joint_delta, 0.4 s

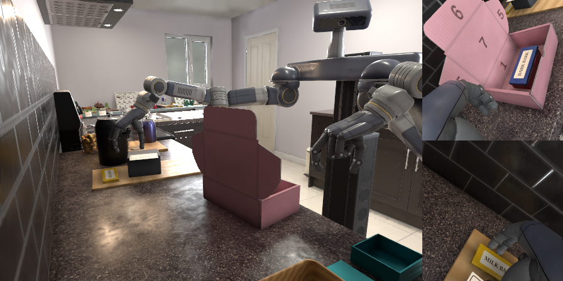R joints 17 90 -66 27 61 -65 14, 761 -243 132, -1 3 -100, 100 -8 -2, 69, tips 15 4 125, 24 88 126, 7 88 125, -10 40 66, -21 40 59. L joints 76 58 -44 113 83 -100 -15, 400 310 150, 6 -7 -100, -81 58 -9, 62, tips 15 -8 124, 24 -85 125, 6 -85 125, -10 -40 66, -21 -39 59. Torso joints 574. Base. Camera 938 693 350, -46 -86 -22, -88 48 -2

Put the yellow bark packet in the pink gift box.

R509500497527496492517499i500500500m500500500r500500500l500500500 L510496505503507495493499t500500500i500500500m500500500r500500500l501500500 B550432498
